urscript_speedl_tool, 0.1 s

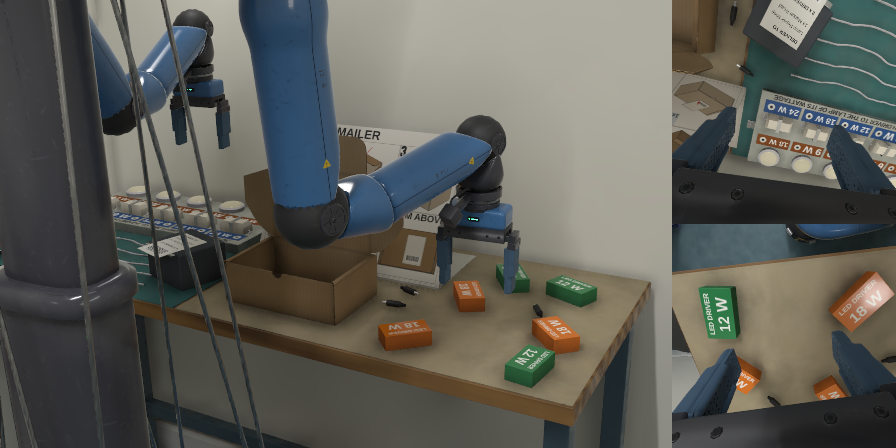R 204 538 1259, 0 100 0, -90 0 44, 94. L -286 413 1730, 0 100 0, -90 0 44, 94. Base. Camera 670, -1 33 94, 100 3 0

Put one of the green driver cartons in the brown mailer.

speedl(in_tool([0.000, 0.000, 0.000, 0.00, 0.00, 0.00]), a=5) # right
rq_move(0) # right
speedl(in_tool([0.000, 0.000, 0.000, 0.00, 0.00, 0.00]), a=5) # left
rq_move(0) # left
set_base([0.138, 0.004, -0.15])
